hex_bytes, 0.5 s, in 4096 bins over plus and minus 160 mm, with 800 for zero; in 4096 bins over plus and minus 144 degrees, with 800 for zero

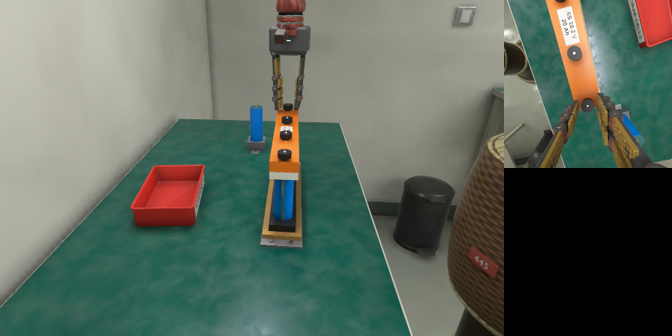R 90 242 861, 1 100 0, -95 1 30, 34. Base. Camera 444, -1 45 89, 100 1 0

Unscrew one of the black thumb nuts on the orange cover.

7FE7F88008037FBB54BE2800800800
